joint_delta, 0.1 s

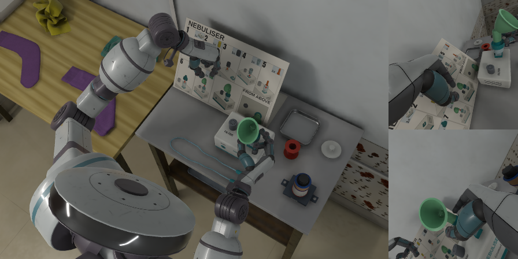R joints 12 -1 -32 120 -30 -22 114, 590 141 966, 54 84 5, 84 -54 -3, 27, tips 22 25 153, 22 91 155, 9 54 93. L joints 40 51 4 112 70 -87 -14, 637 411 1007, 0 -1 -100, -82 57 0, 5, tips 21 -40 153, 24 -76 155, 9 -54 93. Torso joints 479. Base. Camera 102 -289 2220, 26 41 -88, 74 -66 -9

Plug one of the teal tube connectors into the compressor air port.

R483535504531512494499501t500500500i500500500m500500500 L501500500501500500501501t500500500i500500500m500500500 B500500500
